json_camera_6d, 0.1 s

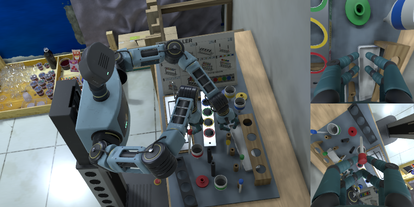R 153 102 1546, 14 61 78, -91 -23 34, 12, tips 19 -14 129, 19 15 130, -19 5 127, -19 -5 127. L 368 106 1811, 39 53 76, 90 -38 -20, 13, tips 18 15 131, 19 -14 131, -19 -14 131, -19 14 131. Base. Camera 1601, -14 -60 -79
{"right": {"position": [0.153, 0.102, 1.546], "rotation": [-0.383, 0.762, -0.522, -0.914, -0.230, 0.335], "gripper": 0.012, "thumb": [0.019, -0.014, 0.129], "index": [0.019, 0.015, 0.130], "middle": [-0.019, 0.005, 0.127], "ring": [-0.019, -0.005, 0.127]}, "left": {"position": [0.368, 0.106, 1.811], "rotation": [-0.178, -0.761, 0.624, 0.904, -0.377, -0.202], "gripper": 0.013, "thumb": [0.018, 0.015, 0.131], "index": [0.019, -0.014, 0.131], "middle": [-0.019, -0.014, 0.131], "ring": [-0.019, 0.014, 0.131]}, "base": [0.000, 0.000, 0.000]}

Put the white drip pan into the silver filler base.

{"right": {"position": [0.153, 0.102, 1.546], "rotation": [-0.383, 0.762, -0.522, -0.914, -0.230, 0.335], "gripper": 0.000, "thumb": [0.019, 0.013, 0.115], "index": [0.019, -0.028, 0.095], "middle": [-0.019, -0.026, 0.103], "ring": [-0.019, 0.026, 0.103]}, "left": {"position": [0.371, 0.122, 1.831], "rotation": [-0.178, -0.761, 0.624, 0.904, -0.376, -0.202], "gripper": 0.013, "thumb": [0.018, 0.015, 0.131], "index": [0.019, -0.014, 0.131], "middle": [-0.019, -0.015, 0.131], "ring": [-0.019, 0.014, 0.131]}, "base": [0.000, 0.000, 0.000]}
